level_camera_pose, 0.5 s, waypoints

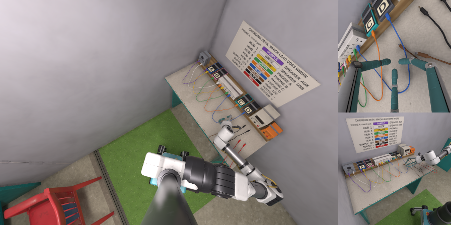R 473 1079 360, 37 72 58, -39 69 -61, 22, tips 0 -18 200, 15 9 199, -15 9 199. Base. Camera 1142, 0 93 36, 100 0 0
R618770340537572558461569439022t500500500i500500500m500500500 B500500500

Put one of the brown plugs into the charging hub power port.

R622763326536572559462569438022i500499500
